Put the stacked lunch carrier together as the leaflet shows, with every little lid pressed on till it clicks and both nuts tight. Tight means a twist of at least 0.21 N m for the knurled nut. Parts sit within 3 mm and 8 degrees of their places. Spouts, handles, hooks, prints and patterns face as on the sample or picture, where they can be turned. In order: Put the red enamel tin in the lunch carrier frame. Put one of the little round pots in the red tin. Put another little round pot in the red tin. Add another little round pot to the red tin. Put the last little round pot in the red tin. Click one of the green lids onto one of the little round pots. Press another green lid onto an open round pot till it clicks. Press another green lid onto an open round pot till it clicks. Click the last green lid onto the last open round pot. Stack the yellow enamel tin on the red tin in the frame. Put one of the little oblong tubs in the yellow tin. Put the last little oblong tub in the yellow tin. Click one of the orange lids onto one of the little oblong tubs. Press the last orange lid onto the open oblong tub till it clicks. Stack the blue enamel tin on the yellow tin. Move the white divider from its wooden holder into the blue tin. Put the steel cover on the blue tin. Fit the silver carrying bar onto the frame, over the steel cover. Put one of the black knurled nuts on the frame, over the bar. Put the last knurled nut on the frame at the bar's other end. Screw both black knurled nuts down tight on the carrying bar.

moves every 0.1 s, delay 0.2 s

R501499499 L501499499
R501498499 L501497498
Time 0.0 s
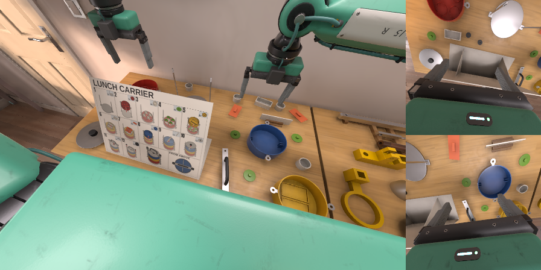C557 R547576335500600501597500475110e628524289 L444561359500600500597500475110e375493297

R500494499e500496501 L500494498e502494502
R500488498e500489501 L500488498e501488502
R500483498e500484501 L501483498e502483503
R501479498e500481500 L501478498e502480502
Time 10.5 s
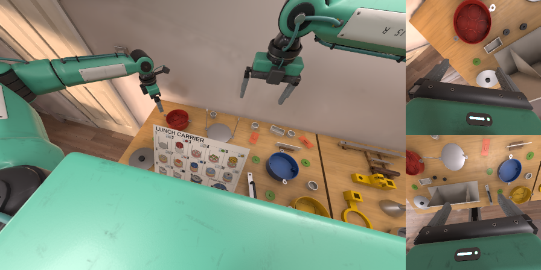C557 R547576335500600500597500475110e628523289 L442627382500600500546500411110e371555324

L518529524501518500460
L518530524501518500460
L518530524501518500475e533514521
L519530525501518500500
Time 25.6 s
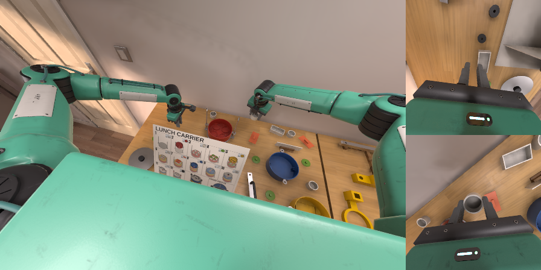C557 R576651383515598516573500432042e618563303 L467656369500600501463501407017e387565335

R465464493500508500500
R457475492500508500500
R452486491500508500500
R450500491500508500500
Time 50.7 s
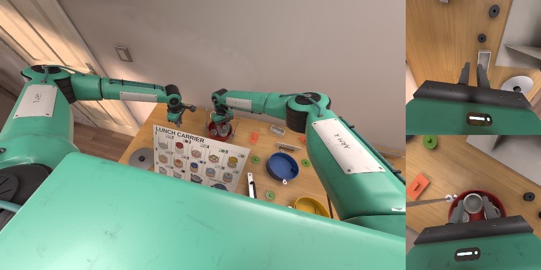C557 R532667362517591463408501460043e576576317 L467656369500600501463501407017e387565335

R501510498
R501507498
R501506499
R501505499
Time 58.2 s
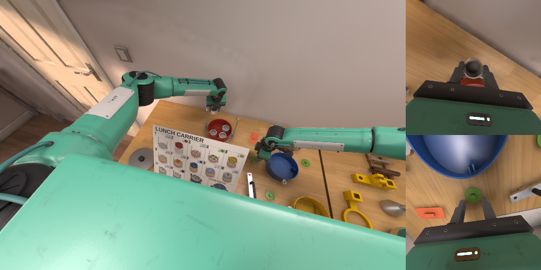C557 R576674326500600501463501407038e639566282 L519662403498598521600500509043e443578349

L505505464500486500500
L504506468499488500500
L503505475499491500500
L502503483500494500500
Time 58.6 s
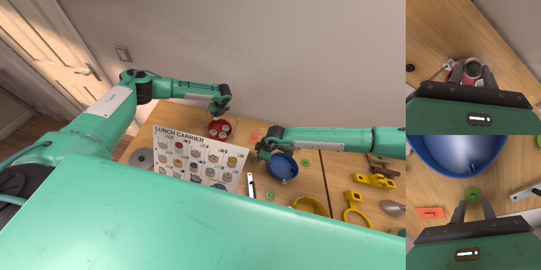C557 R576673326500600501463501407038e639566282 L521662389493598520595500531043e441577349

L500501490500496500500
hold
hold
hold
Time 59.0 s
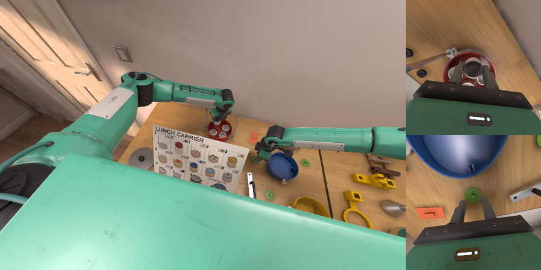C557 R576673326500600501463501407038e639566282 L522663382491598519592500539043e442579349

hold
L499506499
L498513499e505506498
L498520499e507510497
L499521500e508513496
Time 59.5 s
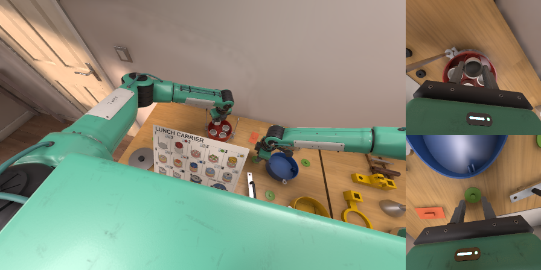C557 R576673326500600501463501407038e639566282 L522666382491598519592501539043e442579348

L500519499e508512496
L500513499
L499509499
L498507499
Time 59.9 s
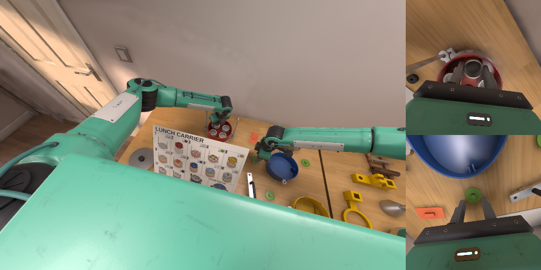C557 R576674326500600501463501407038e639566282 L522674383491598519592501539043e444584347

L498504499
hold
L499500499
hold
R499500499 L499500499500500500510
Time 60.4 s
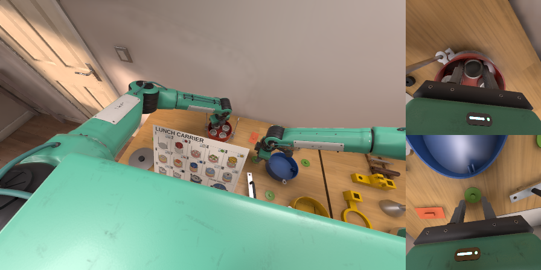C557 R576674326500600501463501407038e639566282 L522677383492598519592500539043e445586347

R500504499 L499500499500500500508
R500509499
R500513499
R500515500 L499497499
R500513499 L499490499
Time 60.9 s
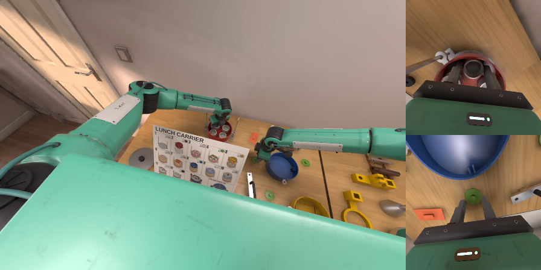C557 R576676326500600501463501407038e638567282 L522677383492598519592500539051e445586346

R499509499 L499482499
R499504500500500500500 L499473499500501501500
R499500499500500500462 L499466499500502501500e497481506
L500458500499505500500e495476507
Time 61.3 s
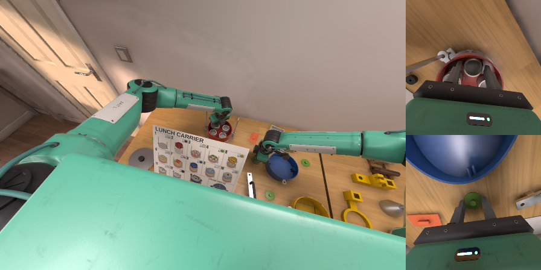C557 R576682326500600501463501407038e637571283 L522673383492598519592500539051e444584347

L500453499498509500500e491475506
L500448499498513500500e489473505
L499447498498515500487e491472505
L497446498497515500500e487473503
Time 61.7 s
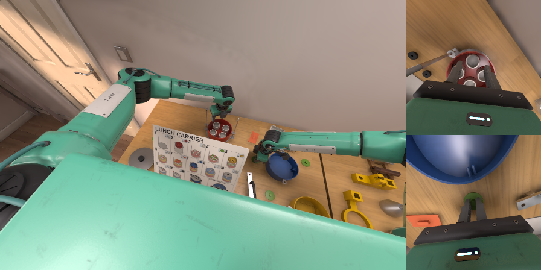C557 R576682326500600501463501407012e637571283 L522656383492598519595501532051e440574350

L493447497497516500500e485474502
R499493500 L483453495497517500500e476475500
R497486500500499500500 L473460493497518500500
R488482503500497500500 L461470491497518500500
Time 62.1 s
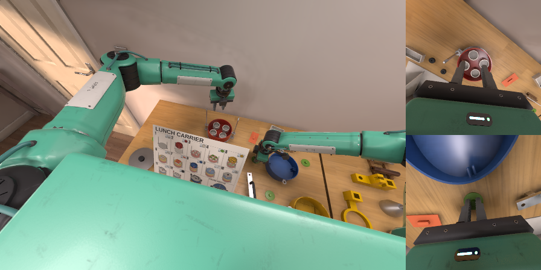C557 R576682326500600501463501407012e637571283 L521634382497599517600502509038e433562351

R477482506500495500500e488491516 L453481489497517500500
R466482509500493500500 L448490489497516501500
R458482513500491499500 L446496489498515501500
R455483513500490500500 L447501488498514501500e451499482
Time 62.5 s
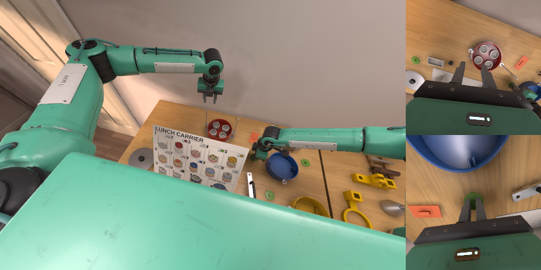C557 R571676328500600501467500406012e635568286 L506620379501599513598502482038e415554349

R455482514500489500500 L447502488498514501500e454499480
R456482514500489500500 L448506488498514501500e456501477
R456482516500489500500 L449511488497515501500e458504475
R459485521500489500500 L451518488497515501500e463506475
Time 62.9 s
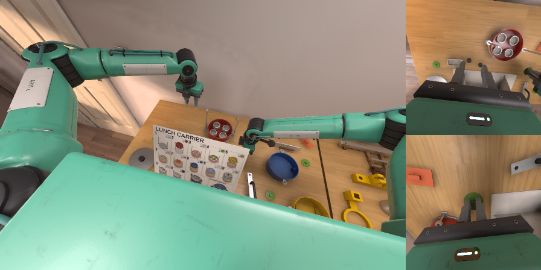C557 R553668333500600500481500402012e625566297 L484620374502599510592502461038e394554340

R463488528500488501500 L454525489498515501500
R473494534500488501500 L458532490499515501500
R482499538501489501500 L462536491499515502500
R492503535501490500500 L466540491499515502500
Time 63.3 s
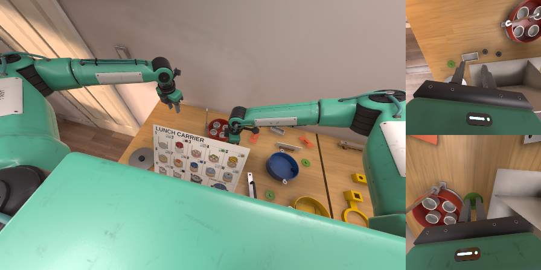C557 R536662343500600500498500400012e611564308 L463627370503600506581501441038e377555329

R499504529501493500500 L470541492499514501500
R502504520501495500500 L470542491498514501500e491510489
R502503512 L469541491499514501500e492507490
R501501505500499500500 L469541492499513501500
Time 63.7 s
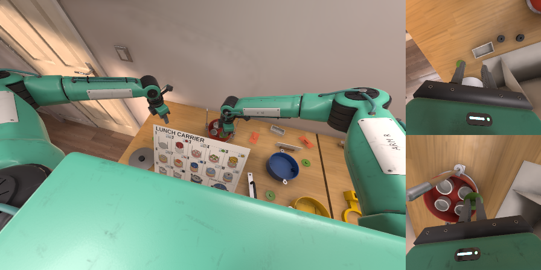C557 R531662358500600500512500401012e601567312 L447645366502600504566501425038e368561320

L471540492499513501500
L475534493499512501500
L479527494500509501500
L486518496500506501500
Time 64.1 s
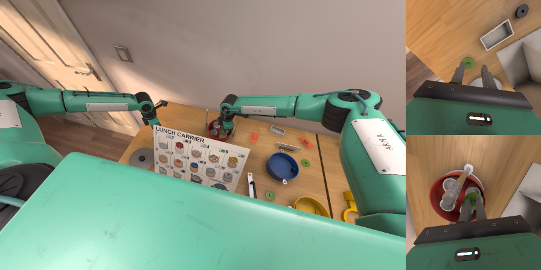C557 R531664362500600500515500401012e599568312 L434664364502600501549500413038e365565316

L492512496500504501500
L497505498500502501500
hold
hold
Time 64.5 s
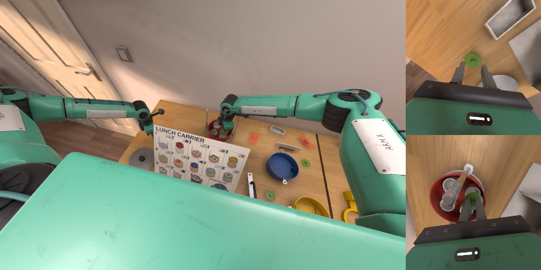C557 R531664362500600500515500401012e599568312 L427673362500600500540500408038e364568314

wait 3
R502499499
L502499498
hold
hold
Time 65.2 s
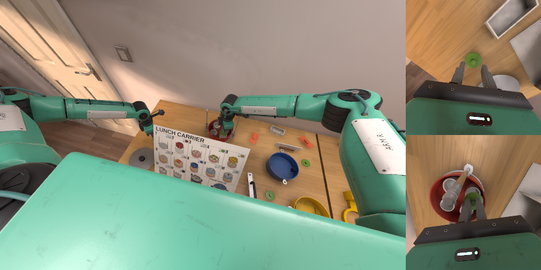C557 R531664362500600500515500401012e599568312 L427674362500600500539500408038e364568314

hold
R501505499
R501510500
R501514499
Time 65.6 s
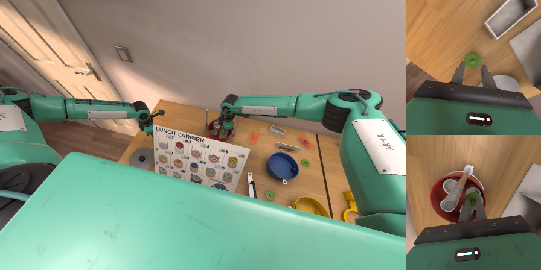C557 R531664362500600500515500401012e599568312 L427674362500600500539500408038e364568314

R501515499
R501514499
R501510499 L501498499
R501509499
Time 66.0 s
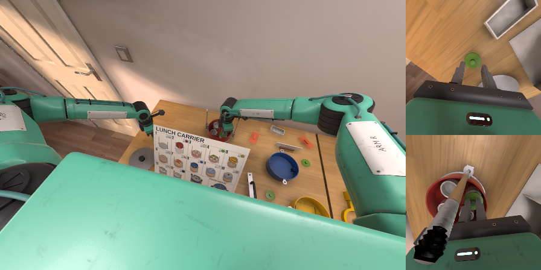C557 R531670362500600500515500401012e598572312 L427674362500600500539500408038e364568314

R501509498
R501510498
R501514498
hold
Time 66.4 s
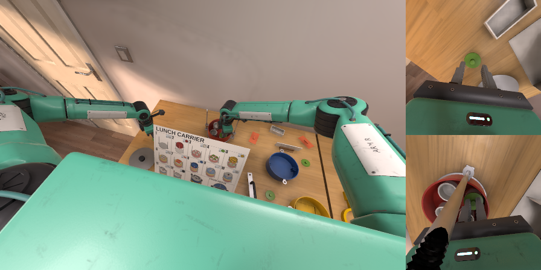C557 R532673363500600501515501401012e597574313 L427673362500600501539501408038e364568315

hold
R501510498
R501506498
R501503498
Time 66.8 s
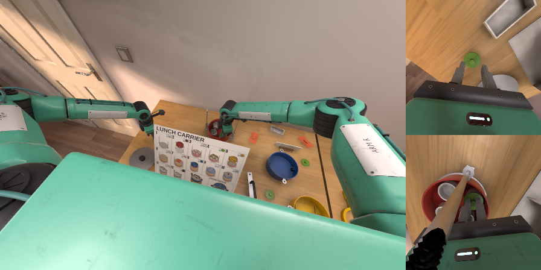C557 R532673364500600501515501401012e597575314 L427674363500600501539501408038e364568316

R501501498
R501500498
hold
hold
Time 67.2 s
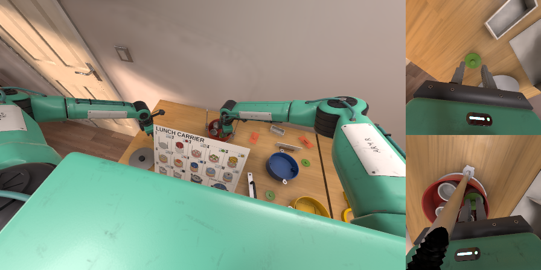C557 R532673363500600500515500401012e597574312 L427673362500600500539500408038e364568315

R501500498500500500513 L500504499
L500509499
L500513499
R500499499 L500515499
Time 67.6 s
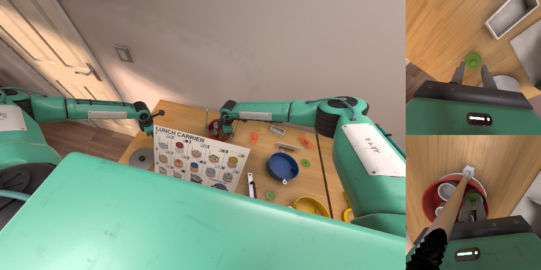C557 R532673363500600500515500401021e597574312 L427675362500600500539500408038e364568315

R500493499 L500513499
R500485497 L501508499
R501478489500502500500e506483501 L501504499
R502475478500505500500e513480498 L501500498500500500462
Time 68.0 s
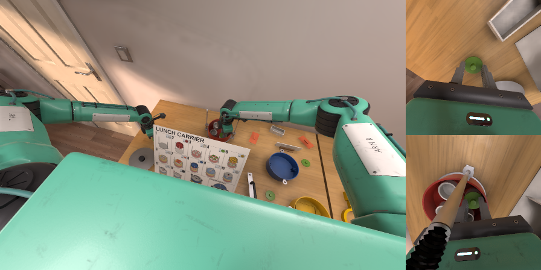C557 R531671362500600500515500401025e597574312 L427681362500600500539500408038e366571316

R504478464500509500500
R509484454500512500513
R518491453500515500500
R527497455500516500500
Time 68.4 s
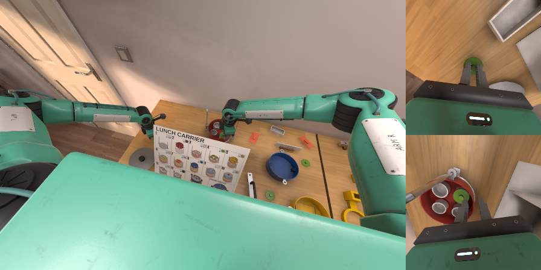C557 R532662351500600501505500400025e604566311 L427682362500600500539500408012e366571316

R534502459499514500500
R538506462499511500500
R540509465500508500500e536498473 L500492499
R541509466500506500500 L502485499
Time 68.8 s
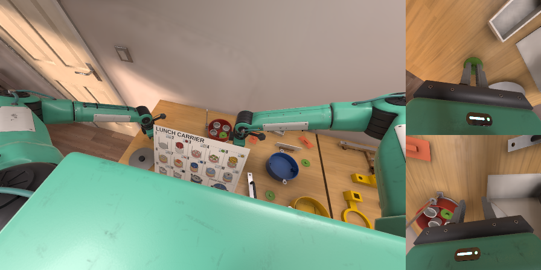C557 R544661333500600500484501401038e618563303 L427682362500600500539500408012e366572316

R540509465500504500500 L513481500500502500500e504494506
R538510463499503500500 L526481501500503500500e510494513
R535510462499503500500 L538480502500505500500
R532509460500503500500e528510461 L545480502500506500500
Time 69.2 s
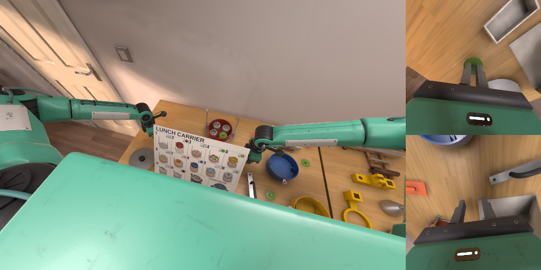C557 R561666318500600501475501403038e634563290 L430676363500600500537500407012e366570317

R529509456500504500500e529515454 L548479502500506500500
R526509455500504500500e526513454 L548479502500506500500
R523508454500504500500e523514451 L548479501500507500500
R520507456500504500500e519511453 L548479502500507500500
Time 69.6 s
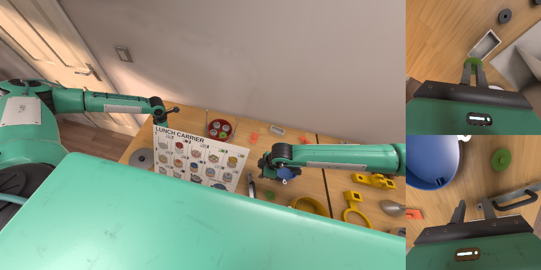C557 R574670301500600500470500405038e646566272 L449667364500600500530500404012e373569325

R516506461500504500500e514505462 L548479502500506500500
R512505469500503500500e509503471 L548479502500506500500
R508504477499502499500e507504478 L548479502500506500500
R505501485e504504484 L547479503501506500500
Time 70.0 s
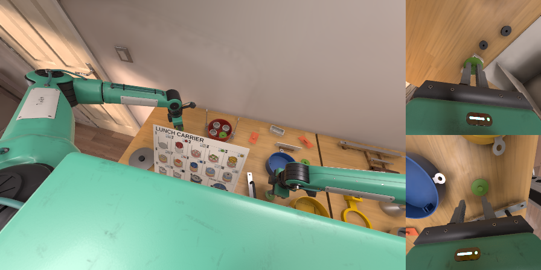C557 R582673284500600501465501406038e655570253 L470658365500600500520500402012e386568335

R502500493500501500500e501502493 L547480502500506499500
R500500497 L547480502500507499500
L547479502500507500500
L547481502501506500500e544493514
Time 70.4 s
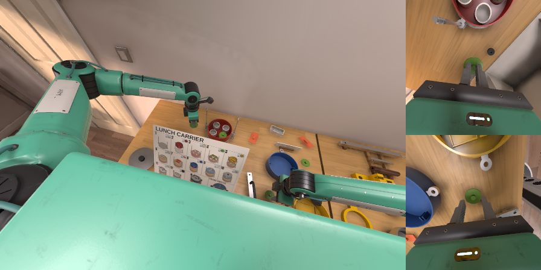C557 R584674279500600500463500407038e657571245 L490650366500600500511500401012e402566344

L547489502501507499500
L544500502500509499500
L529520501500508500500
L513536501500507500500
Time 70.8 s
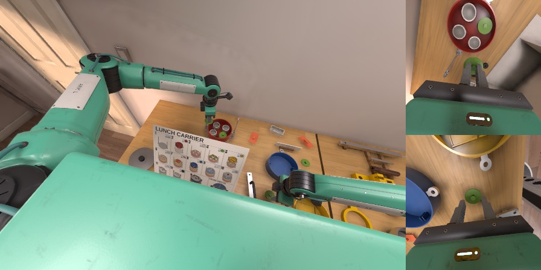C557 R584674278500600500463500407038e656571245 L511644367500600501500501400012e420564350

L502540500500505499500e511520498
L498533500501504499500
L498522499501503500500
L499514498500502500500
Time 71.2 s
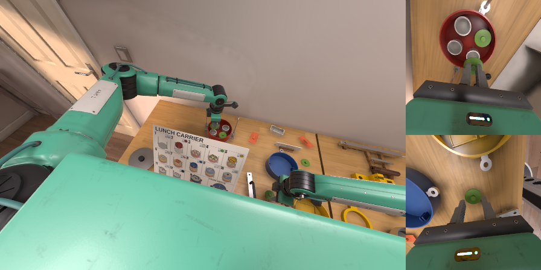C557 R584674278500600500463500407038e656572244 L517658368500600500491500400012e430571350

L499506499
hold
hold
hold
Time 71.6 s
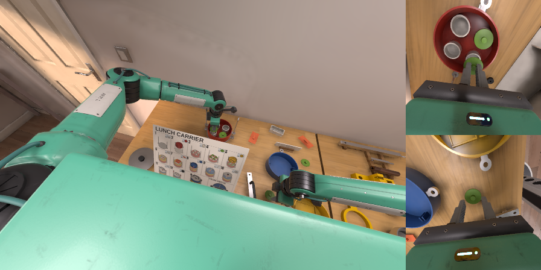C557 R584674278500600500463500407038e656572245 L517663368500600500488500401012e431575349

hold
hold
R498499500 L498499500
L497499500
R498499500
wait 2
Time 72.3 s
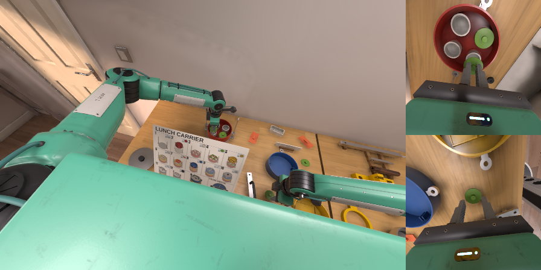C557 R584674279500600500463500407038e656572245 L516663368500600500488500401012e431575349

L499506499
L500512499
L500515498
L499514499
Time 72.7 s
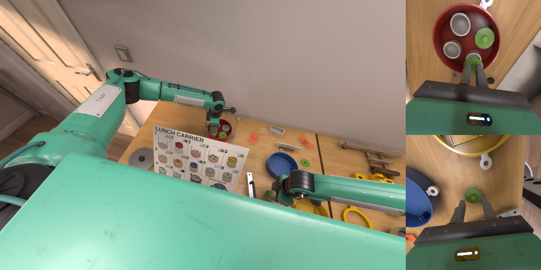C557 R584674279500600500463500407038e656572245 L516665368500600500488500401012e431576349

L498513499
L498510499
L499509499
L499509500
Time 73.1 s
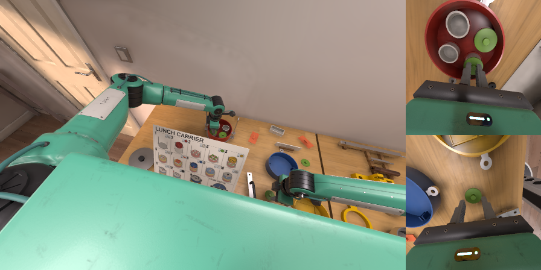C557 R584674279500600500463500407038e656572245 L516671368500600500488500401012e432580348

L499512499
L498514499
L498514500
L498513499
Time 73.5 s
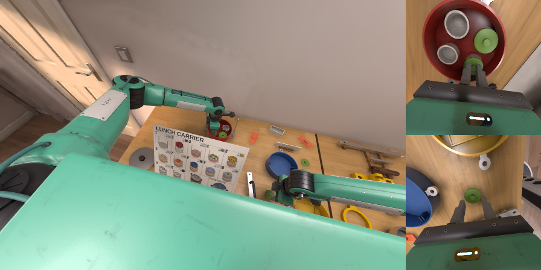C557 R584674279500600501463500407038e657572246 L517673369500600501488501401012e433581349

L498509499
L498505499
L498502499e501498501
L498500499
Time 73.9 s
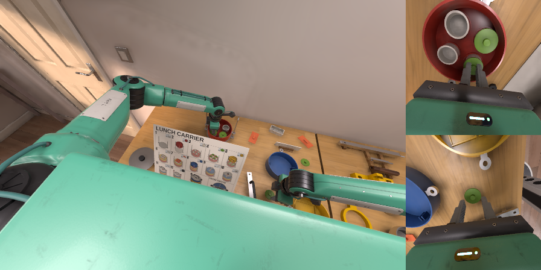C557 R584674279500600500463500407038e656572246 L517673369500600500488500401012e433581349

hold
hold
R498504499 L498500499500500500513
R498510499
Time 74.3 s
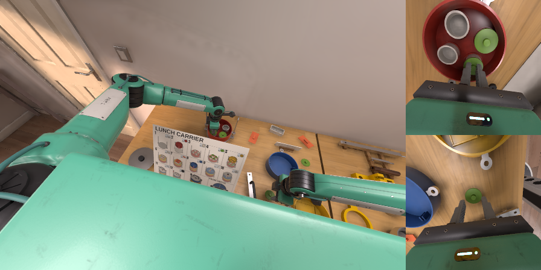C557 R584674279500600500463500407038e656571245 L516672368500600500488500401012e433580348

R498514500
R499515501 L499498500
R499512500 L499493500
R499508499 L499485498
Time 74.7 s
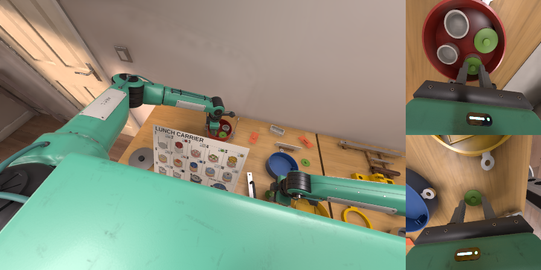C557 R584678279500600500463500407038e656574246 L516672368500600500488500401025e433580349

R498504499 L495477491
R499501499500500500462 L490474482
L484475471
R499499499 L478478466e474485499
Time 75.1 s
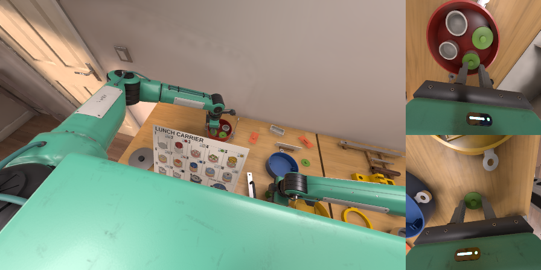C557 R583682279500600500463500407036e655576247 L515665366500600500488500401025e430577349

L467483474
L457487488
L452494504
R498498500 L452498515
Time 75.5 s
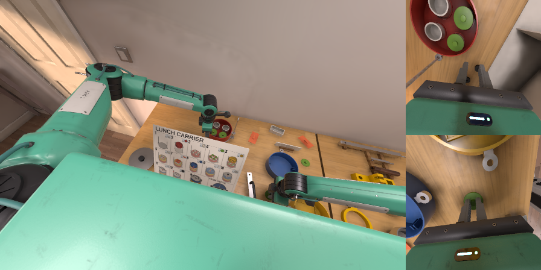C557 R583682279500600500463500407012e655576248 L504657355500600501488501401025e419571349

R499492500 L454499519e465492488
R499486502 L457499518e469491488
R494483511 L464499515
R488483522 L470500512
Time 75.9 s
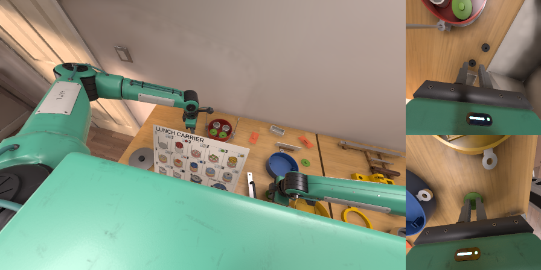C557 R584680279500600500463500407012e655575247 L485656361501600500488500401025e401568343

R483484534500501499500 L479500509
R480484542e486496540 L485500506
R478484543500501500500e483495542 L493500503
R477484544501501500500e481496540
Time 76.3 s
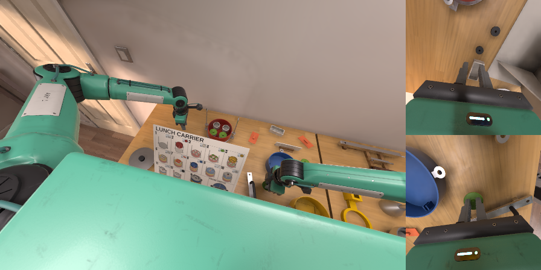C557 R578673291500600500462500407012e653574255 L473656366500600500488500401025e392566339

R476484543501501500500e479498538 L500499498
R475484541e478498536
R473485541500501500500e477497536
R471486540500502500500e473496537
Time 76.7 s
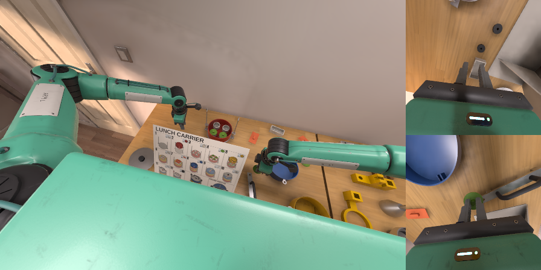C557 R568666310500600501461501408012e646572271 L472656366500600500488500401025e391566338

R467486538
R464486536
R462487533
R462487533501501500500
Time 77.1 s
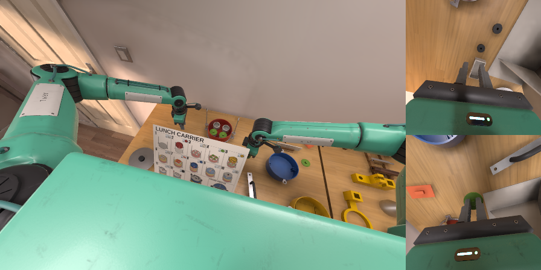C557 R555660327500600500459500409012e634571287 L472656366500600500488500401025e391566338

R462488533
R464489534
R466492537501501501500
R469496540501502501500
